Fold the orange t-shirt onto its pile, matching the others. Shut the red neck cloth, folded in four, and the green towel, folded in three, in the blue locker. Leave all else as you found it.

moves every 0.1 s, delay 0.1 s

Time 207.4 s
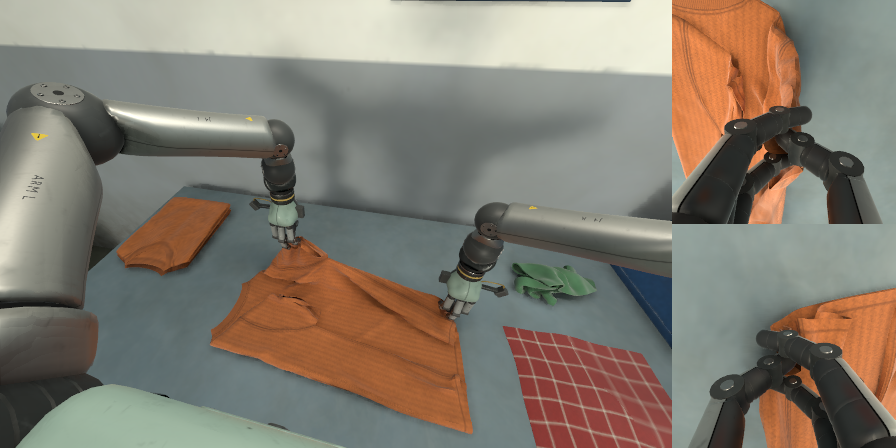C546 R584661322497599485472485405000t500502641i523486640m500516650r477488640e624552280 L468633358498600491528509596000t500501640i523514639m500487651r477510641e415532321 E512545

R499499495506501499500 L493498480503500499500
R499499494505501499500 L494500480503500499500
R499499495505500499500 L494501480503500500500
R499499495505500499500 L494503480503500500500
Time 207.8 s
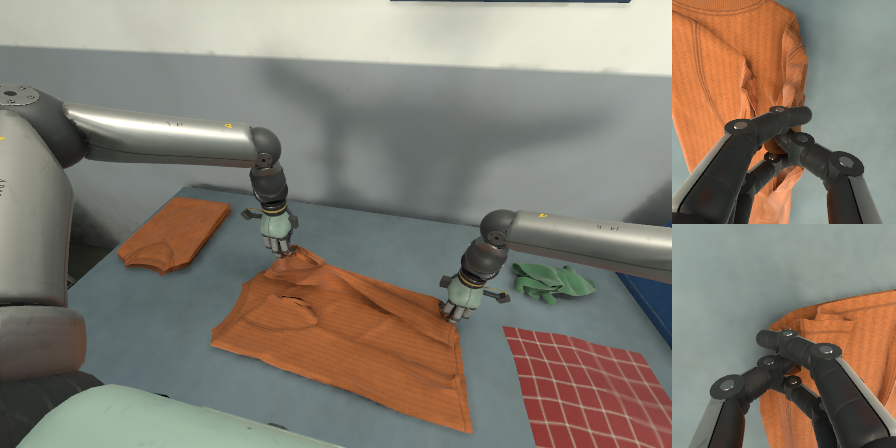C546 R583661320499600494472494404000t500502641i523486640m500516650r477488640e627552277 L465633349499600497528503596000t500501640i523514639m500487651r477510640e407532317 E512545

R499499495505500499500 L495505480503500499500
R498499495505500499500 L495507481503500499500
R498500495506500499500 L495509482503500499500
R499500495505500499500 L495510483503500499500
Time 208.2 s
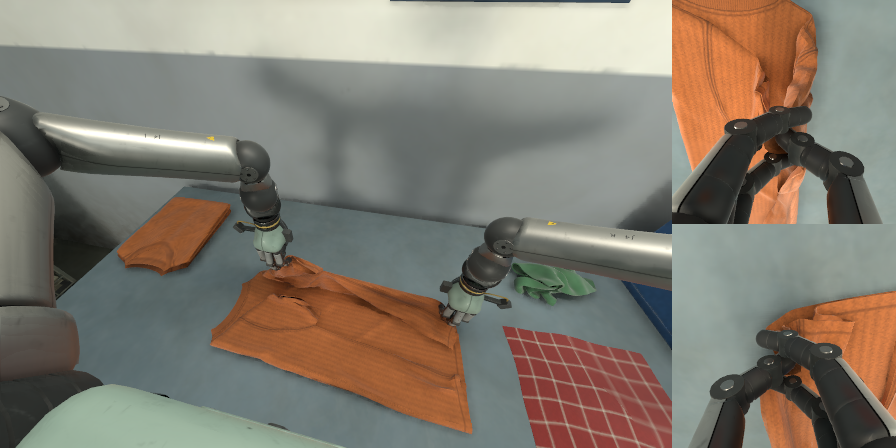C546 R583661319501600502472502404000t500503641i523486640m500516650r477488640e630553274 L463636342500600502528498596000t500501640i523514639m500487651r477510640e401534314 E512545

R499500495505500499500e503499496 L495511484503500500500
R499500495505500499500m500473489e503498496 L495512484503500500500e494504497
R499500495505500499500 L495512484503500499500
R499500495505500499500 L496512485503500499500
